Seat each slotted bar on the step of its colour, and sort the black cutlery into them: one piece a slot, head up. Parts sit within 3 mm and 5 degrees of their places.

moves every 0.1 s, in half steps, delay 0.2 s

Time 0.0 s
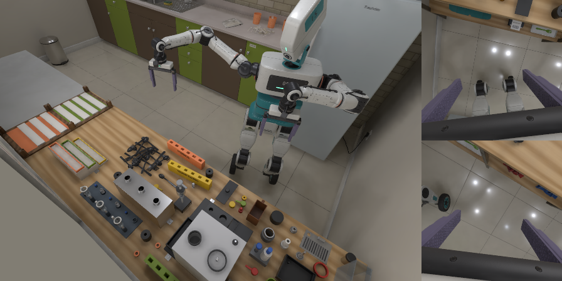C549 R437694527500600500403500526128e498629570 L589689425500600500403500526128e662636431

hold
L509500503
L525500507
L555500515
L586502525
L607502529
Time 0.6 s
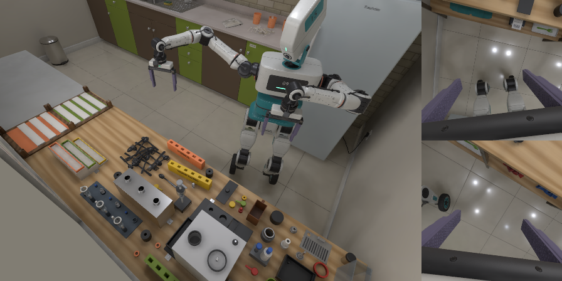C549 R437694527500600500403500526128e498629570 L593689427500600500403500526128e665636430

L616502533e612504507
L620502533
L623502535
L621502535
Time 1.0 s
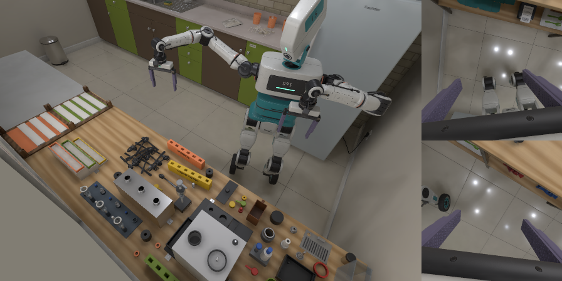C549 R437694527500600500403500526128e498630570 L616690433499600499403499526128e687637430

L621502535
L621502535
L621500535
L620500533
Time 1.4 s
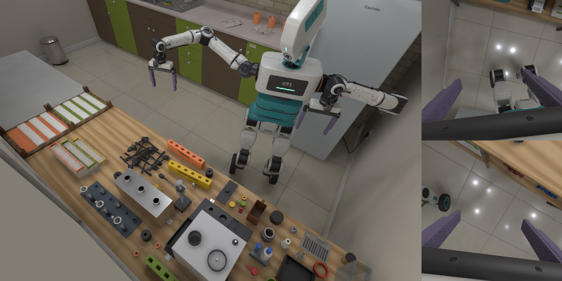C549 R437694527500600500403500526128e498630570 L642690441499600499403499526128e713641438

L620502533
L623502535
L623502535
L594500529
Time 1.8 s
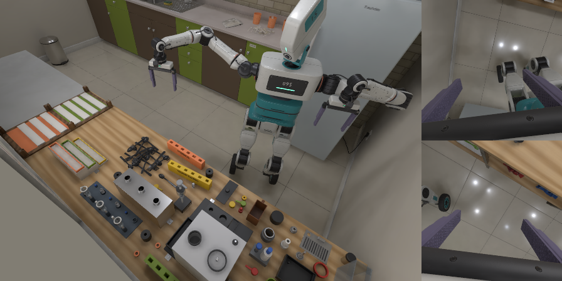C549 R437694527500600500403500526128e498630570 L669691449499600499403499526128e736649456

L553500516
L527500507
L518502505
L518502505
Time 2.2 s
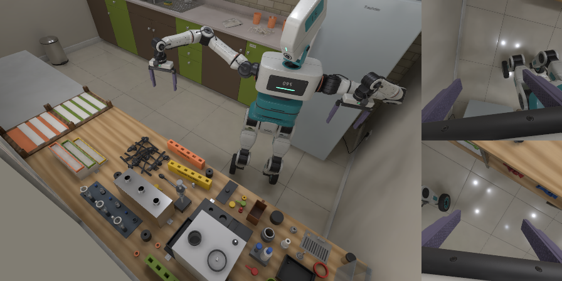C549 R437694527500600500403500526128e498630570 L685691454499600500403499526128e749657477

L522500504e507504525
Re502496499 L522498504e510496533
L521500506e507492538
L521500508
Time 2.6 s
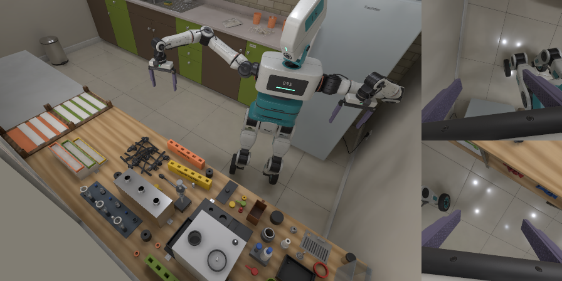C549 R437693527500600500403500526128e498629570 L690691455500600500403500526128e750659482

L521498506
L520500505
L527500507
L532500509
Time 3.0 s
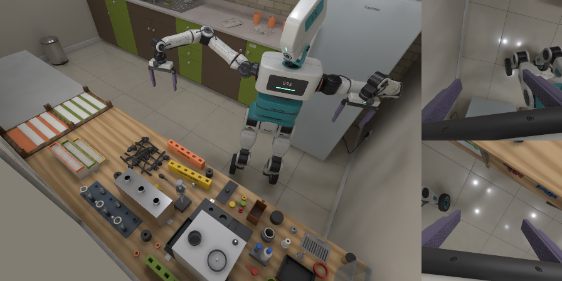C549 R437694527500600500403500526128e498629570 L694691456500600500403500526128e752657489

L523500508
hold
L502500499
hold
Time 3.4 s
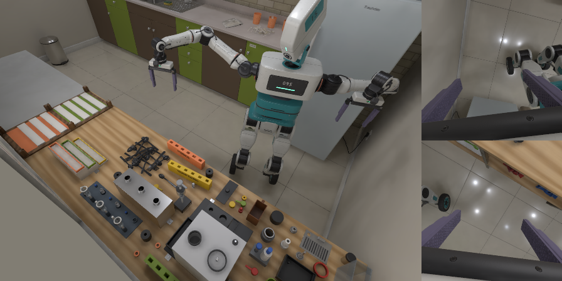C549 R437694527500600500403500526128e498629570 L699691458500600500403500526128e753657498

hold
R501500498
R503504489496500499500
R503510474489498499500
R507514458484498496500
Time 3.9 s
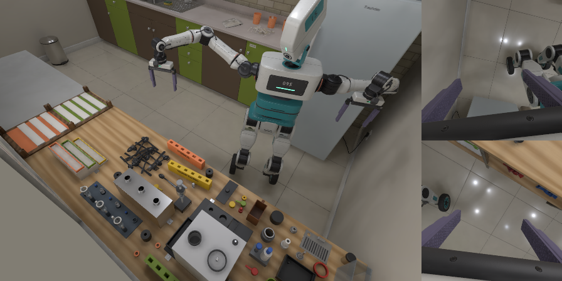C549 R437694527500600499403500526128e498629570 L700691458500600500403500526128e753657498

R512516442477498494500
R514516427471498494500
R520514411467498493500e492520502
R528512390462498490500e491522498
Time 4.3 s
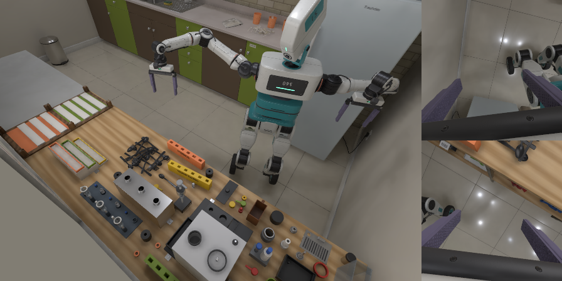C549 R439697516503599485403507524128e497632571 L700691458500600500403500526128e753657498

R536508373455498488500e487530498
R544502358452500485500e484536494
R555498348453500483500e481536487
R572500339455498482500
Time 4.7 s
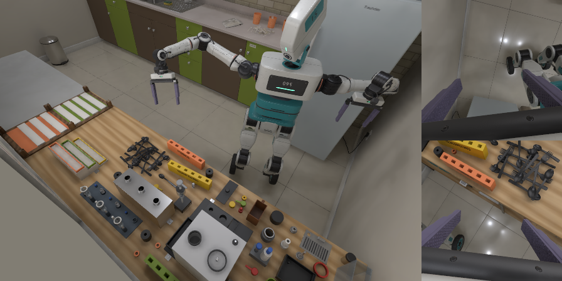C549 R446699491512589456404521518128e495638571 L700691458500600500403500526128e753657498

R589502336459496481500
R612504336462494478500
R636504339465492473500
R657498347466492468500
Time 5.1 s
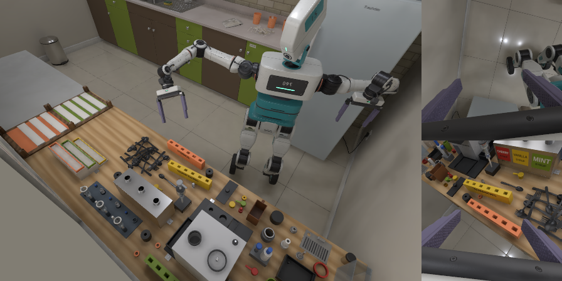C549 R463699456525569432408540507128e490646565 L700691458500600500403500526128e753657498

R676488361468494463500
R689476378471496458500
R695460399473498452500
R698446421476498447500
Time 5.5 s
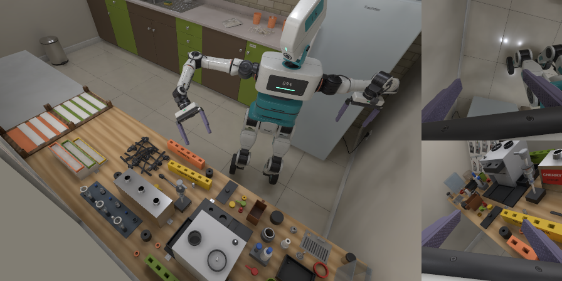C549 R499698424543542420422562490128e484659553 L699691458500600500403500526128e753657498

R694434443481500443500
R676422459488504439500
R634414467496508437500
R574418462504518436500
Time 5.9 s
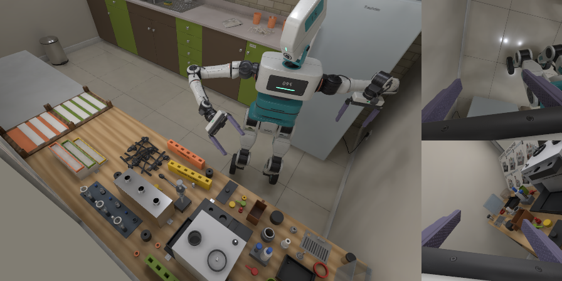C549 R542686408553509416453586479128e483673538 L699691458500600500403500526128e753657498

R516440449517526443500e513524438
R481468443526528453500
R470492446532526461500
R470510455537524468500
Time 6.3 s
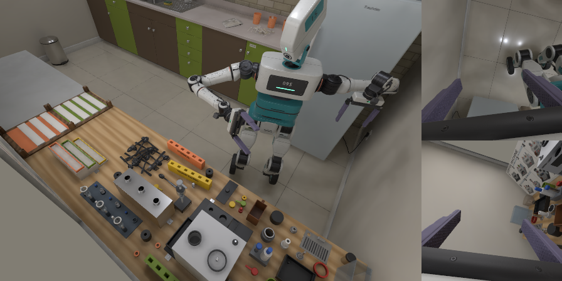C549 R554670398540495408493599491128e485681524 L700691458500600500403500526128e753657498

R475524466540522474500
R481536477542520479500
R486540487545518485500
R487540500546516486500
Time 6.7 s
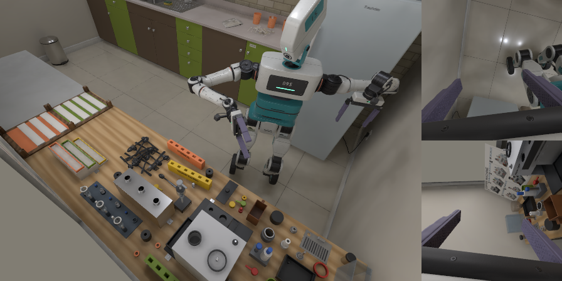C549 R548674389523515404517597519128e486676513 L700691458500600500403500526128e753657498

R493540512545512491500e507456469
R499538523546508493500e507450473
R504532534546506495500e505448476
R509528545545504497500e508450479 Le501500504
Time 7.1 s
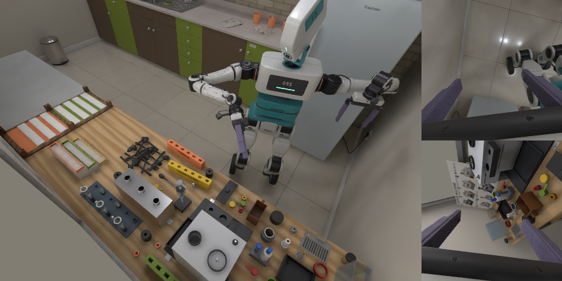C549 R546683390516546412528583548128e488668506 L699691458500600500403500526128e753657498

R514522554544502500500e511450480
R518518561544500500500e511450482
R520516569544498502500e513454481
R520512575543496504500e514456483
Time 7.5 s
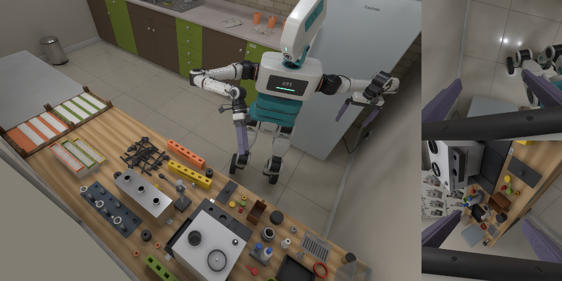C549 R548688401515572432531562572128e489657501 L700691458500600500403500526128e753657499

R519508580542496507500e516452485
R517502580542496507500e518452484
R513498580538496510500e519456486
R510496576534496511500e517460489
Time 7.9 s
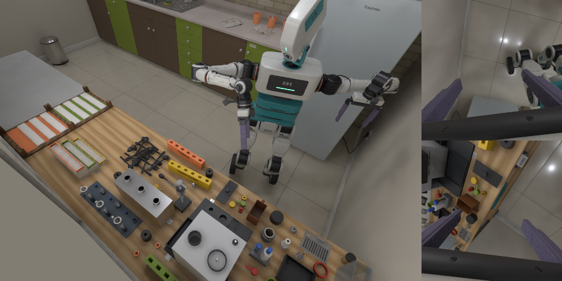C549 R552690417513590459527537589128e492647498 L700691458500600500403500526128e753657499

R506492571532496509500e518464491
R502488564528496510500e517466493
R500488556524496510500e515472494
R499488546521498506500e513474496
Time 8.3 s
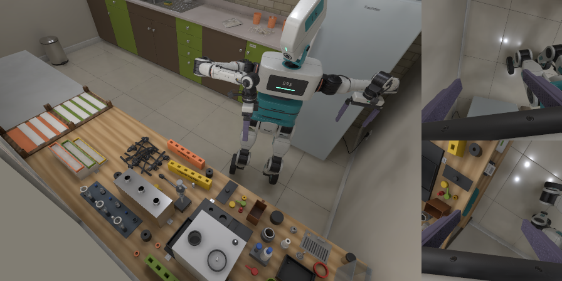C549 R554689434507598483522515596128e496638496 L700691458500600500403500526128e753657499

R498490536516498506500
R500492527512498505500
R501494518509498503500
R500496508
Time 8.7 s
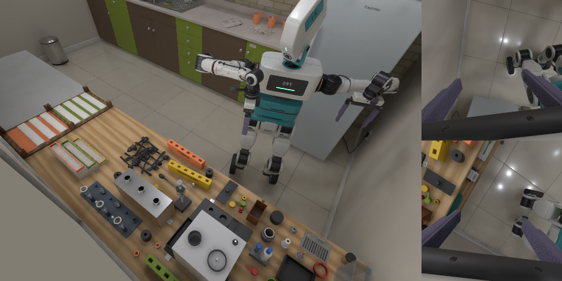C549 R554686443501600497519503598128e498633496 L700691458500600500403500526128e753657499

R499498502
hold
hold
hold
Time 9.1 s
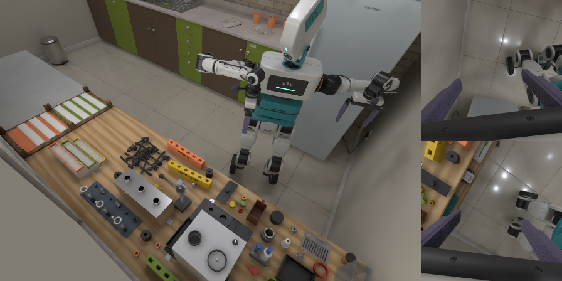C549 R554686445500600500519500598128e499632495 L700691458500600500403500526128e753657499

B504500500
B514500501
B526500503
B536500504
B545500505
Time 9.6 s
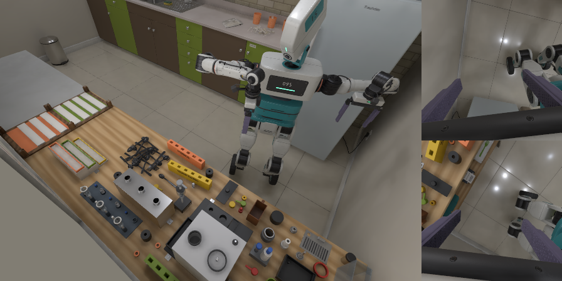C549 R553685443500600500519500598128e498632493 L699691456500600500403500526128e753657497

B553500505
B559501506
B563501506
B565500507
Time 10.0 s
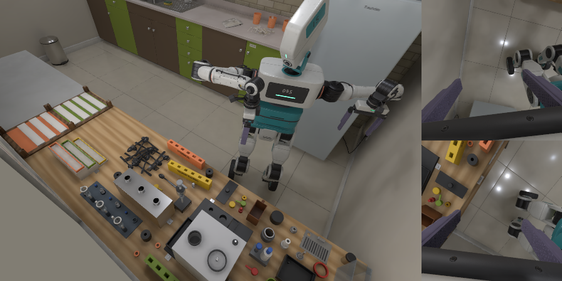C549 R550686424500600500517500598128e494632472 L695691439500600500403500524128e748657480

B564500507
B561500506
B557500505
B551500505
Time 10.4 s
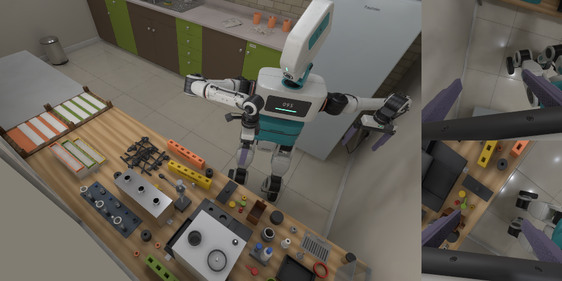C549 R545686394500600500515500599128e488632442 L690691412500600500403500522128e742657455

B542501505
B533501504
B522500502
B511500501
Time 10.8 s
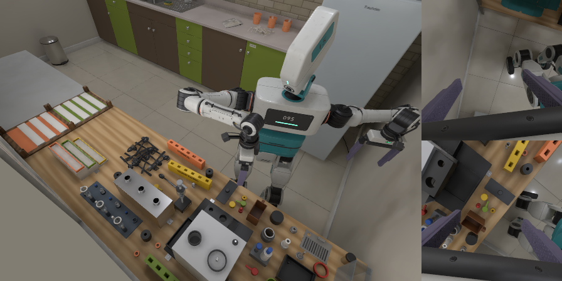C549 R541686371500600500514500599128e484632418 L686691391500600500402500521128e737657435

B503500503
B499500511
B499500521
B500500532
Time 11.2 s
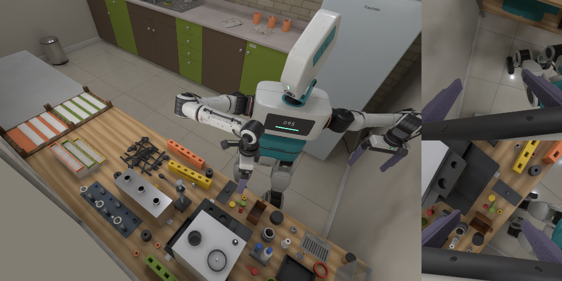C549 R540686364500600500513500599128e483632411 L685691386500600500402500520128e736657429

R502500499 B501500542
R502500499 B501500552
R502500499 L501500502 B500500559
B500500565
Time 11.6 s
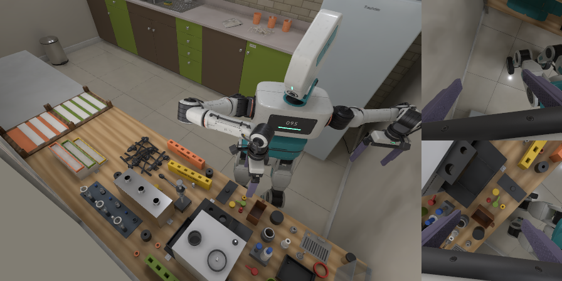C549 R549686359500600500504500600128e488632400 L691691394500600500401500511128e738657442

L501500502 B500500571
B500500575
R502500499 B500500577
B500500577
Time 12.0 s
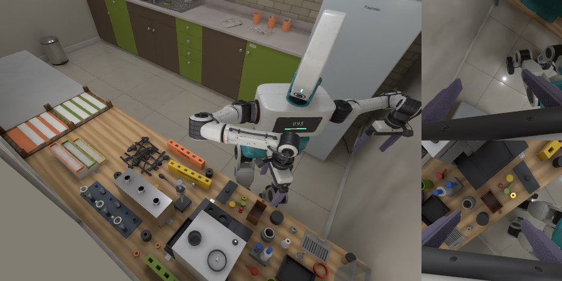C549 R569686351500600500484500599128e501632378 L701691413500600500400500491128e738657470

B500500577
B500500575
B500499571
B500499565
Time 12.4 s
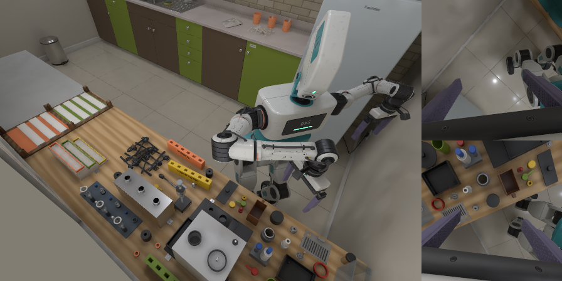C549 R595686346500600500461500592128e522632356 L708691438500600500405500468128e730657502

L500500500 B500500559
B500501551
R500500500 B500500543
B500500533
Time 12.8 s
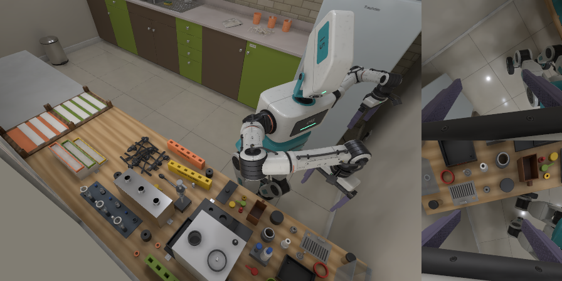C549 R617686346500600500443500582128e543632342 L709691459500600500414500449128e717657527

R498500499 B500500523
R498500499 L499500498 B500500512
hold
L499500498
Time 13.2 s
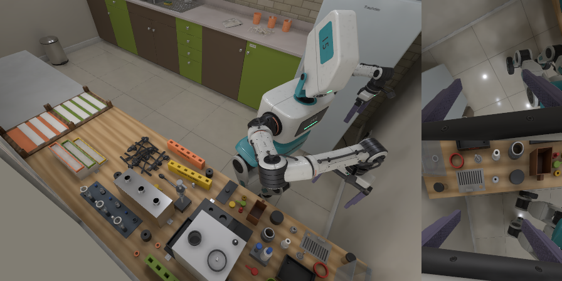C549 R628686348500600500435500576128e555632336 L708691471500600500420500440128e709657539

hold
hold
hold
R488500493503504497460
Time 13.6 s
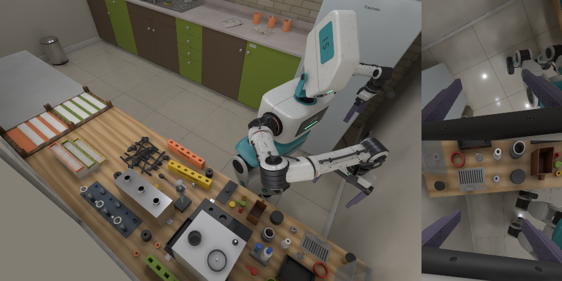C549 R629686349500600500434500575128e556632336 L708691471500600500420500440128e709657539

R472500483504508493460
R449500467508514485460
R428500454513518480500
R413500446514524475460
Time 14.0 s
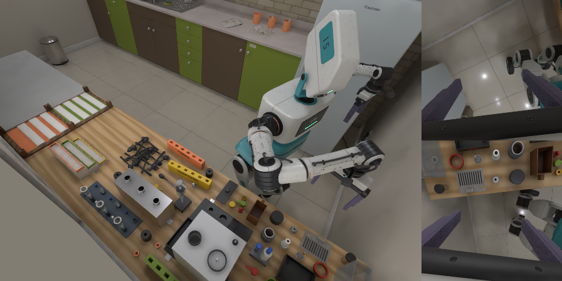C549 R625686346504600502437501578126e551634336 L708691471500600500420500440128e709657539

R406500444514526475468
R402500443512526476500
R398500443510526476500
R396500445506526477500
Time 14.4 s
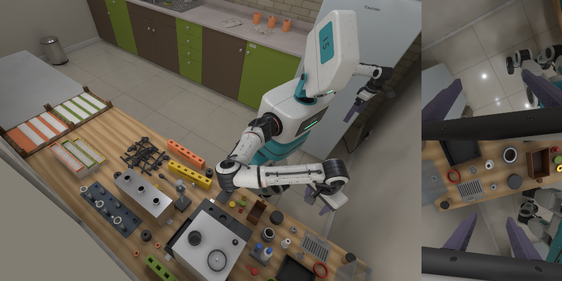C549 R605686334525596510453503588062e524646342 L708691471500600500420500440128e709657539

R395500448503528480500
R393498448499528484500
R391498449498526486500
R390498451497526488500e466540556
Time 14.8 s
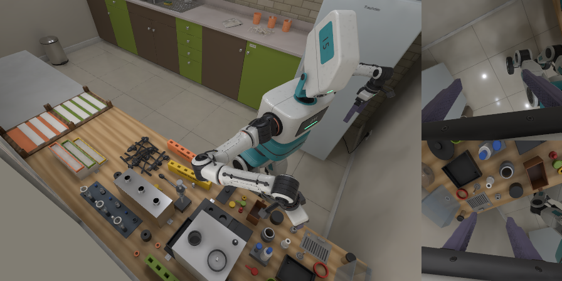C549 R582685322543590507473506596062e503658357 L708691471500600500420500440128e709657539

R388498454494528493500
R388496458493526496500
R386498461494526500500
R384498461492526502500
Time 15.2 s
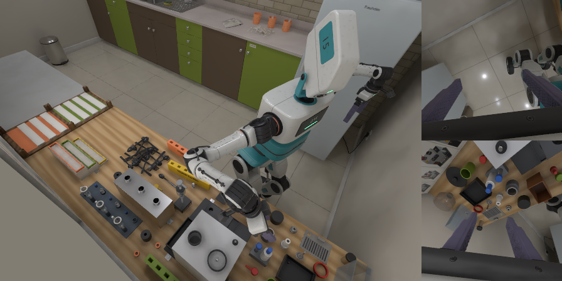C549 R558685311551586494494510599062e494667370 L708691471500600500420500440128e709657539

R384496461492526507500e494514516
R384496465491524511500e494502514
R384494467489524514500e491486517
R381494470491524517500e491480517
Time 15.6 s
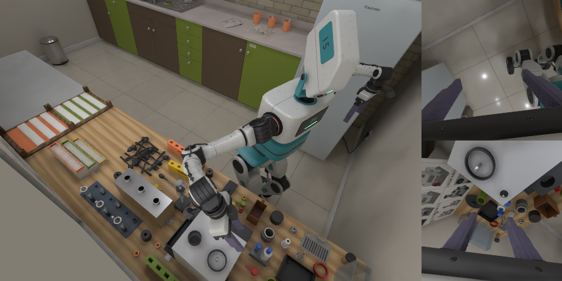C549 R532684302548586480513516598062e491670376 L708691471500600500420500440128e709657539

R381494470491524519500
R383494470491522519500
R383494470492522521500
R381498470494522521500
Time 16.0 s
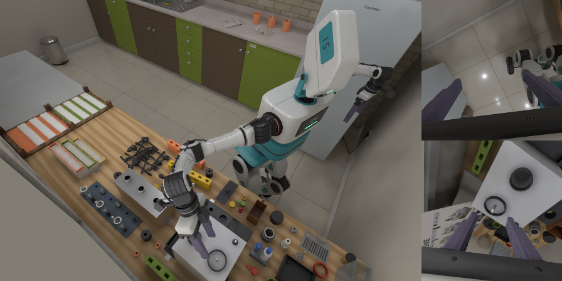C549 R505683296533588467527525593062e490667380 L708691471500600500420500440128e709657539

R383504472496522522500
R389522476500522523500
R399540482504522522500
R418558491508520519500
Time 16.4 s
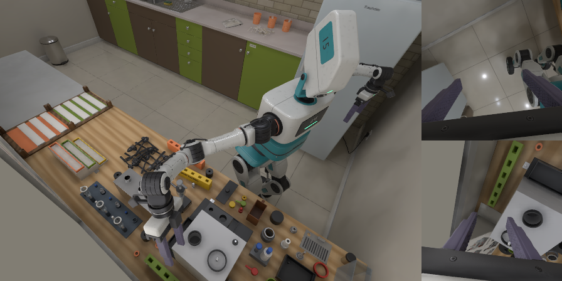C549 R479684291514591460537533587062e490664378 L708691471500600500420500440128e709657539

R443574496512516513500
R463584502517514509500
R478590509519512507500
R487592512518512503500e504510493
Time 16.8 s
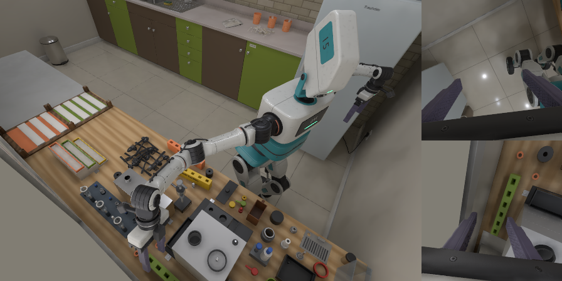C549 R463698289499594467546530584062e491663377 L708691471500600500420500440128e709657539

R492592515519512501500
R496590514519510501500
R496586516519510501500
R497564511514508498500
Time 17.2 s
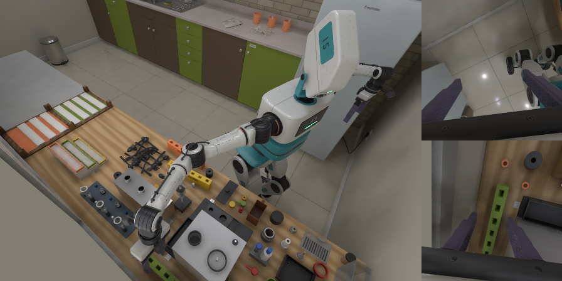C549 R460719292494598482553519583062e492664374 L708691471500600500420500440128e709657539

R498540507508506500500
R499518504
hold
hold
